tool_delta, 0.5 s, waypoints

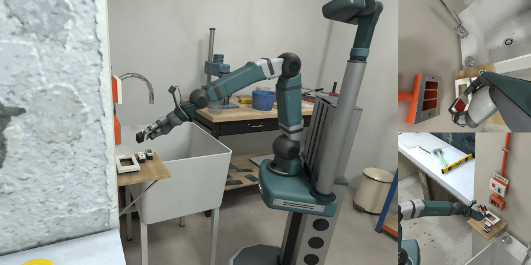R -175 309 828, -70 26 -66, -29 75 60, 26, tips 14 19 124, 15 74 125, 6 46 63. Base. Camera 437, 2 33 94, 100 -6 0

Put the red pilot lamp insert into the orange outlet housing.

R520484517508545560485t501511498i501490498m500500500 B500500500
